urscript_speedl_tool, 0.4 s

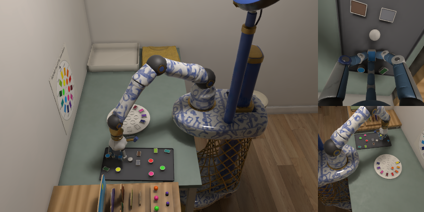R -208 1215 952, -1 100 -1, -35 -1 -94, 19, tips 0 -16 147, 17 11 147, -14 8 146. Base. Camera 1262, 0 67 74, 100 0 0

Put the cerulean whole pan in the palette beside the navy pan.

speedl(in_tool([-0.015, -0.166, -0.046, -0.01, 0.01, 0.67]), a=5)
rq_move(248)
set_thumb([0.000, 0.000, 0.000])
set_index([0.000, 0.000, 0.000])
set_middle([0.000, 0.000, 0.000])
set_base([0.000, 0.000, 0.000])
